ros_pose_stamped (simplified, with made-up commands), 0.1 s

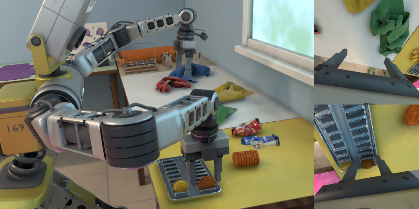R 404 -247 35, 0 0 -100, 100 1 0, 54. L 490 309 181, -14 0 -99, 4 -100 0, 110. Base. Camera 194 -941 514, 13 93 -35, 98 -17 -7
right_pose: {position: {x: 0.4042, y: -0.2473, z: 0.0353}, orientation: {x: -0.703, y: -0.711, z: -0.003, w: 0.001}}
right_gripper: {position: 0.0541}
left_pose: {position: {x: 0.4901, y: 0.3090, z: 0.1805}, orientation: {x: 0.997, y: 0.019, z: -0.070, w: 0.001}}
left_gripper: {position: 0.1100}
base: {forward: 0.0000, left: 0.0000, turn_left: 0.000}

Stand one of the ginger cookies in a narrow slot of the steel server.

right_pose: {position: {x: 0.4044, y: -0.2472, z: 0.0357}, orientation: {x: -0.703, y: -0.711, z: -0.004, w: 0.001}}
left_pose: {position: {x: 0.4902, y: 0.3090, z: 0.1805}, orientation: {x: 0.997, y: 0.019, z: -0.070, w: 0.001}}
